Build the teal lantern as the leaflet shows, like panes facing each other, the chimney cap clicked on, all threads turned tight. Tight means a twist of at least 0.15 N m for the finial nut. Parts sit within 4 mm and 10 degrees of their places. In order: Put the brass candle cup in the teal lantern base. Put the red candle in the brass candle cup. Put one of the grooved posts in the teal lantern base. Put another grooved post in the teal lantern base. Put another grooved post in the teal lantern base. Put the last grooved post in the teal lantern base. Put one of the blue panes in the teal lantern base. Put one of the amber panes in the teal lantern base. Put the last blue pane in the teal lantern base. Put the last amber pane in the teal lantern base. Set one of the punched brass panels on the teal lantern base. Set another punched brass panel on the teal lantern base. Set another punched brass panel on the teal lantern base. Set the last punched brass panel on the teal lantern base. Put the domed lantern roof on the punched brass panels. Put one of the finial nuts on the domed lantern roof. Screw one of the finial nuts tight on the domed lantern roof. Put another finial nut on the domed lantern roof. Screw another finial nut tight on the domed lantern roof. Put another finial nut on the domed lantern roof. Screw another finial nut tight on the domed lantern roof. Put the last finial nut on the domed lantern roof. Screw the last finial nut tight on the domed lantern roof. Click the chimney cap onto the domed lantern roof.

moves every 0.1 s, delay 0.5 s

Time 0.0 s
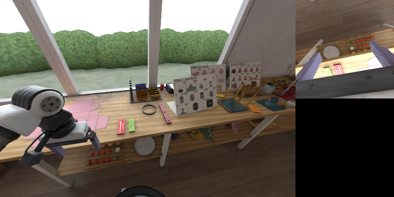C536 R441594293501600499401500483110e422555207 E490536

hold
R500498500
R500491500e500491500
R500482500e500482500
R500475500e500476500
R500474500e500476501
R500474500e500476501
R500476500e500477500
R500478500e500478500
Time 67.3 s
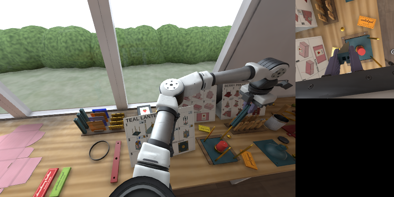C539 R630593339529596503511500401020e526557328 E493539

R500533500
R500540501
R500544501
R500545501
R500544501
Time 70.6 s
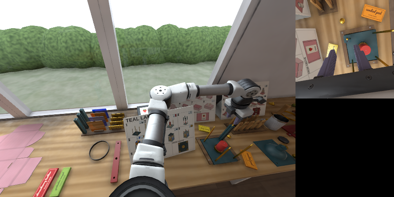C539 R620613340528596505518500402040e514567333 E493539

R445487509498489501500
R444491509498490501500
R443495509499490501500
R443497509499490501500e454505483
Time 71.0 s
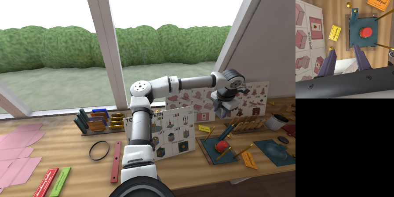C539 R599603343528596507532498405040e494561333 E493539

R443499508498490501500
R444500509498490500500
R444501509499490501500
R443500509499490501500
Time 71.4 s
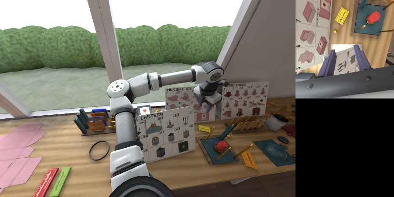C539 R573597347525596511547497412040e468558327 E493539

R443500509499490501500
R443501508499490501500
R444501508499490501500
R444501509499490501500
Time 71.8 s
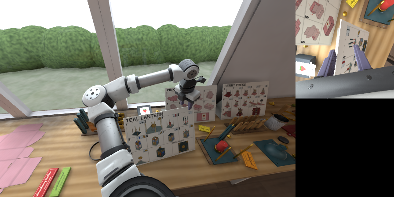C539 R549597351524596513560496420040e450561317 E493539

R443502509499490501500
R443504509499489501500e476511471
R443505509498489501500
R444507508498490501500
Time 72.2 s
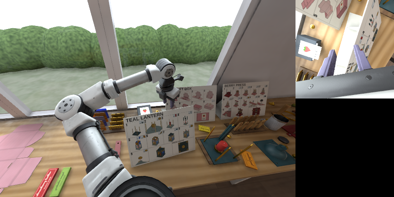C539 R526597354521597515571496429040e435564304 E493539

R444508508499490502500
R443509508499490502500
R443509508499490502500
R444509508499490501500
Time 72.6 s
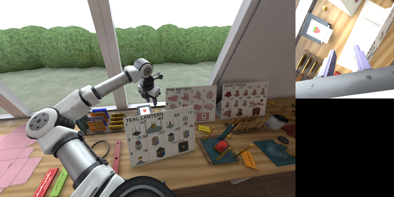C539 R505598357518597516579495439040e426566295 E493539

R444508508499490501500
R444508508499490502500
R444509508499490502500
R444509508499490502500
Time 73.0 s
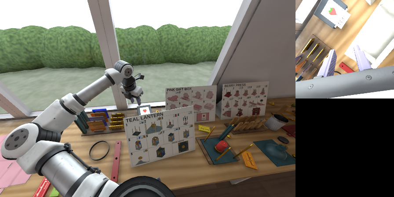C539 R479601361514598516588495453040e418570281 E493539

R444508508500490501500
R444508508500490502500
R444509508499490502500e499504497
R444509508499490502500e500505501
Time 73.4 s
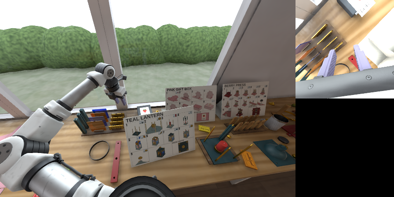C539 R455605364510598516594496466040e415572274 E493539

R444509508499490501500
R444508508499490501500
R445508508499490502500
R445508508500490502500
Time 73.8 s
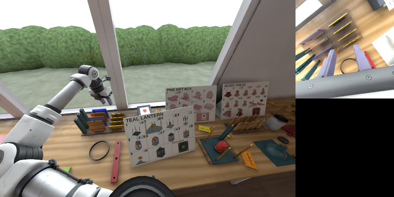C539 R435608367507598517598497479040e414573271 E493539

R447508508500490502500
R450508507499491502500
R464510506499493501500
R478512504500496501500
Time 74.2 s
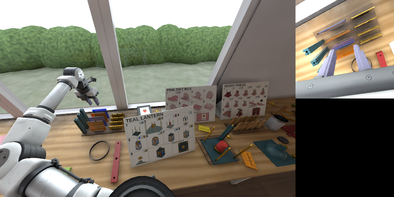C539 R408613370503599515600498495040e415574275 E493539

R491508503
hold
R500500501
R500500500
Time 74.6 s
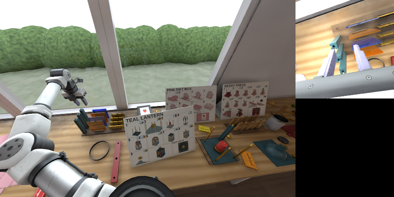C539 R387616373499599514600500508040e418573282 E493539

R500501500500499500496
R500507500
R500515500
R499521499
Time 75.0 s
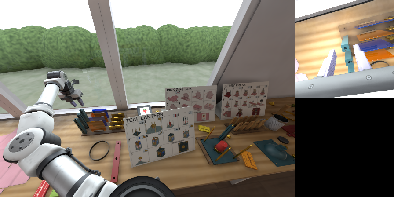C539 R383619374498599514599500510040e419574284 E493539

R499522499
R500523499
R500522500
R499521500500500499500
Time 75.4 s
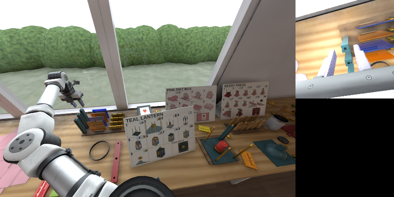C539 R383621374498599514599501511040e419575283 E493539

R499517500
R500510500
hold
hold
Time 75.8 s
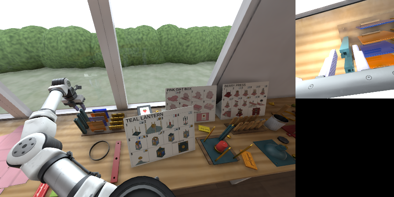C539 R383631373498599514599500511036e418580282 E493539

R500500500500500500464
hold
hold
hold
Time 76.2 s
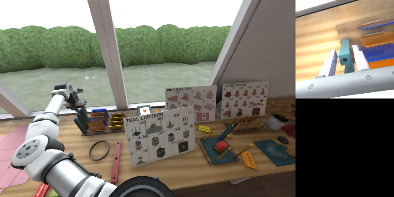C539 R383636373499599514599500511036e418583282 E493539

hold
hold
hold
hold
R500488500
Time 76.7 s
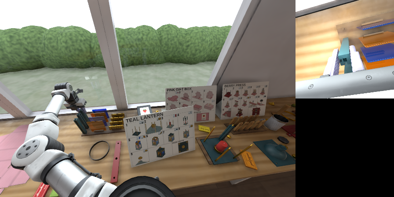C539 R383636373499599514599500511020e418583282 E493539

R500474500
R500458500
R501448500
R501443500
R502442499
R507443497
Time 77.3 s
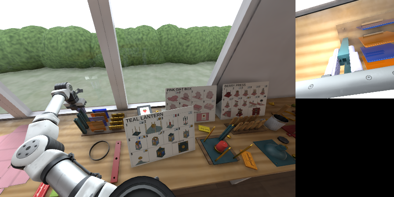C539 R383633373499599514599499511019e418580282 E493539

R515446495500501500500
R528453492500510500500
R539462489500519500500
R547473485500523499500e493494479
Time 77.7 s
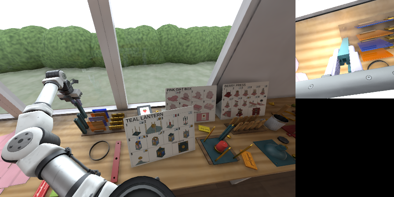C539 R383612373499599514599500511019e420569284 E493539

R552481484499523499500e494493478
R554485483499523499500e495490479
R555485483499523499500e497490483
R555486483499523499500
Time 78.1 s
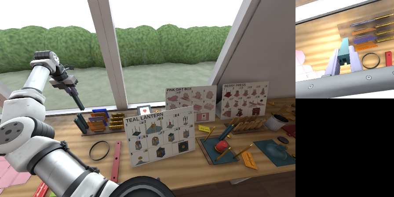C539 R389593371499599514600500506019e421561283 E493539

R555487483499523499500
R556486483500523499500e502484489
R556486483500522499500e503483491
R555485482500522499500e503489498
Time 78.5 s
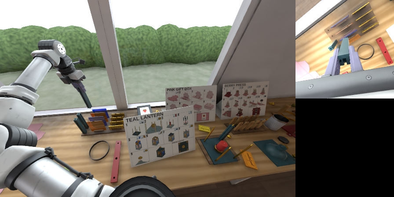C539 R412582364504599513595500470019e418555272 E493539

R555486483499523499500e503495503
R555487484499523499500
R556487483499523500500
R556489482500523500500
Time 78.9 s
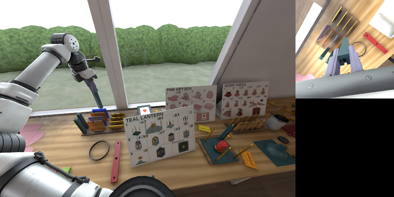C539 R435576357509599511581499441019e419550268 E493539

R556492482500523499500
R556495482499523499500
R557496482499523499500
R557498482500522499500
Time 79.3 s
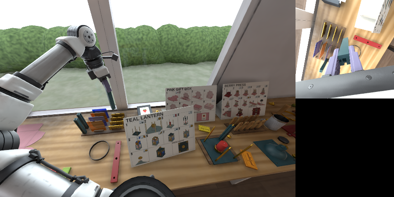C539 R458570350512599507558499418019e420547271 E493539

R556500482500522499500
R556501482500522499500
R556500482500523499500
R556500482500523499500
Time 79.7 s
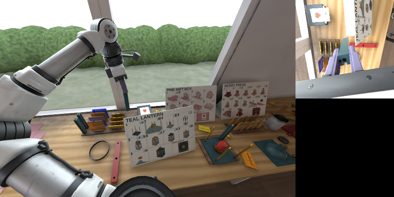C539 R481567343513599502528498404019e424546278 E493539

R555502482499522500500
R555504482499522500500e532499537
R555506482500522499500e535501537
R555509482500522499500
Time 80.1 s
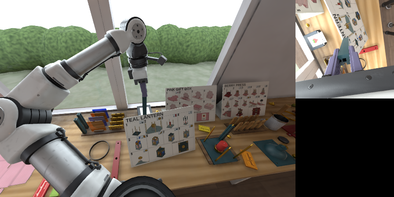C539 R502566336514599499500499400019e429545287 E493539

R554511483500522499500
R554512483500523499500
R553513483500522499500
R553513482500522500500
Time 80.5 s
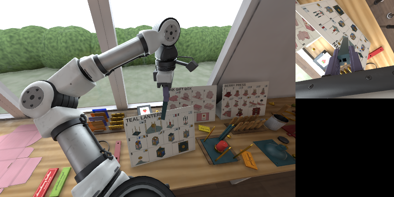C539 R527568328512599493464498407019e444543305 E493539

R553513482501522499500
R553514483501522499500
R553514483500522499500
R553514483500521500500
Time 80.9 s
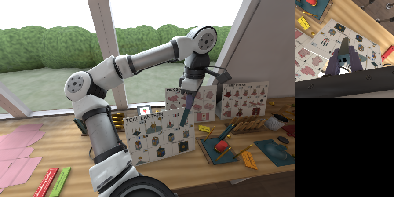C539 R547572322511599489439498421019e457543315 E493539

R553514483500520500500
R551515484500519499500
R547515486500517499500
R535515489501515499500
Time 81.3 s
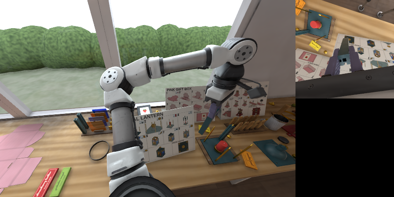C539 R569577315507599487417499444019e479544325 E493539

R522514493501512499500
R509509498500507499500
R503503500
hold
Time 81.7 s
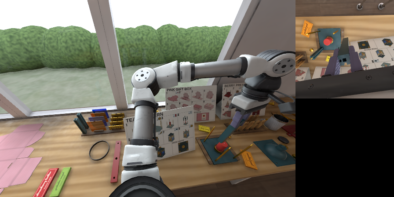C539 R594584307502599485403498474019e509548329 E493539

hold
R500503500
R501506500
R501509500
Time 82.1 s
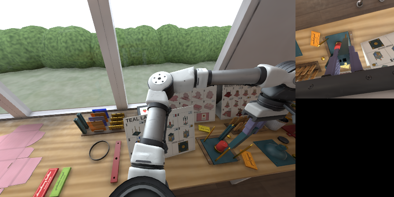C539 R602589305501599485401499488019e515550329 E493539

R500508500
R500505500
hold
R500500500
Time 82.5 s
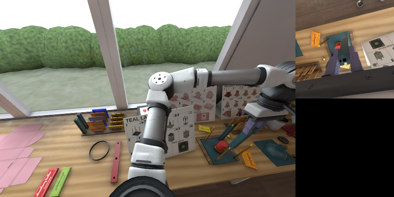C539 R602590304501599485401499488019e515551329 E493539

hold
R500501500
R500506500
R500512500
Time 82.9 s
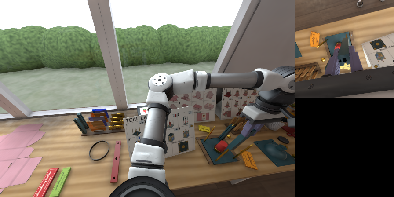C539 R603593304501599485401499488019e515552329 E493539

R500519501
R500525501
R500533500
R500539500
R500544501
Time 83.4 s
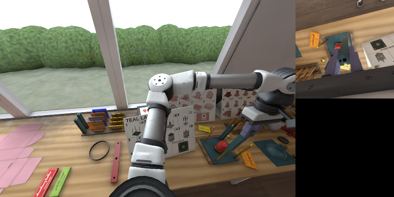C539 R603595304501599485401499488019e515553330 E493539

R500544501
R500543501
R500540501
R500532501
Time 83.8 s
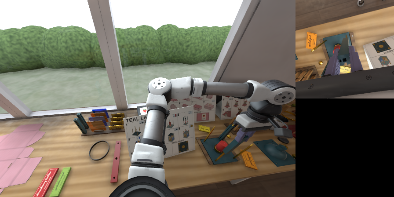C539 R603608304501599485401499488019e514560332 E493539

R500522501
R500515501
R500511501
R500506501
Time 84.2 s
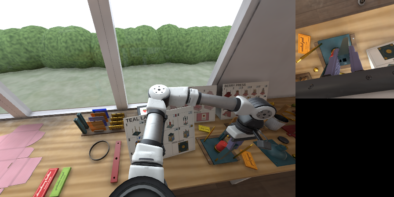C539 R602626304501599484401499488019e514568334 E493539

R500502501
hold
hold
R500499501500499500514
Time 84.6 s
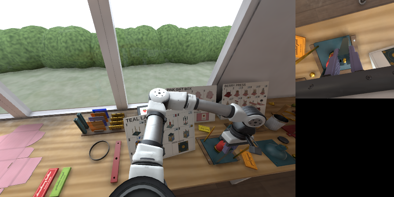C539 R602634304501599485401499488019e514572334 E493539

hold
hold
hold
hold
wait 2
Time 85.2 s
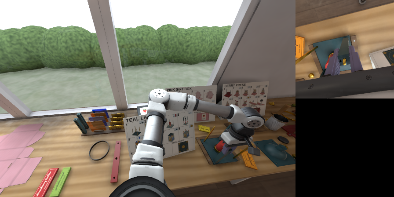C539 R602635304501599485401499487019e514572334 E493539

hold
R500489500
R499475500500500500506
R495461501
R487455503500498500500
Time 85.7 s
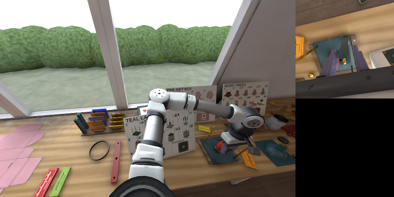C539 R602634305501599485401499487033e514572334 E493539

R472462507499489500500
R458473511499481501500
R450482513499477501500
R448486514498477501500
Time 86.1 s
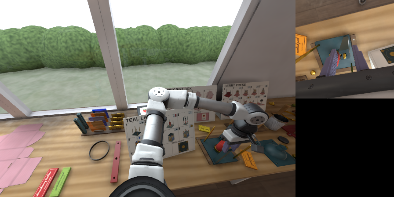C539 R602625305501599485401500487033e513568334 E493539

R447488514498477501500
R446488515498478501500e439490484
R446488515499478501500
R447488515499478501500
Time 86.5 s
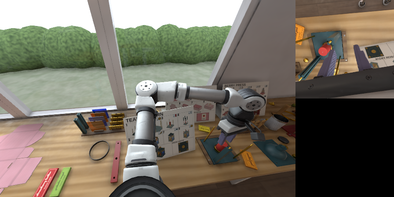C539 R587612309505599485406499466039e496560333 E493539

R447488514498478501500
R447488514498478502500
R447488515498478502500
R447488515499478501500
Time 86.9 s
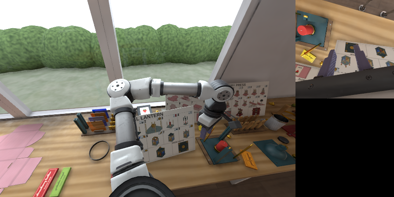C539 R567608314508599485420498441039e476558329 E493539

R446489515499477501500
R446491515499477501500
R446493515499478502500
R445495515499478502500
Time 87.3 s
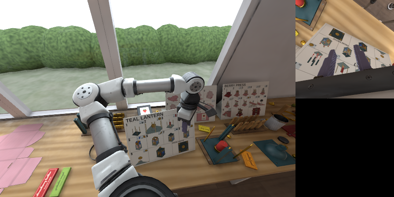C539 R542602320512598487446495416039e447555314 E493539

R445497515498478502500
R445499515498478502500
R445500515499478503500
R445500515499478503500
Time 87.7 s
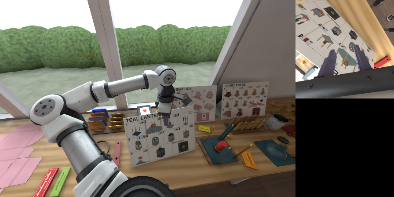C539 R520598326515598490476494403039e430556297 E493539

R445500515499478502500
R445500516499478502500
R445501516499478502500
R445502515499478503500
